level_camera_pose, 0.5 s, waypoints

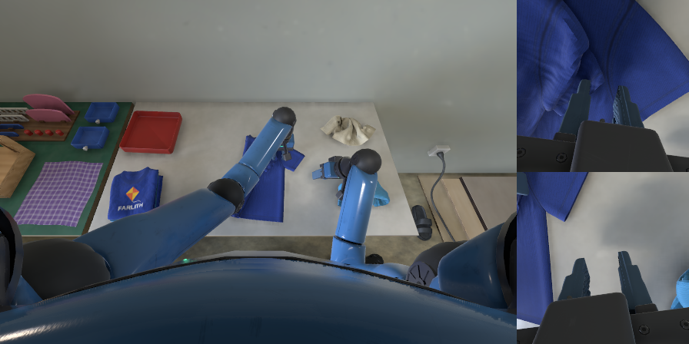R 232 706 359, -28 92 29, 96 26 12, 35. L 83 745 470, 0 100 0, 100 0 -1, 29. Base. Camera 784, 0 88 47, 100 0 0
R558676340472592529596526512035 L521686367500600500600500499029 B500500500

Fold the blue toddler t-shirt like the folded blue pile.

L520691368500600500600500499029
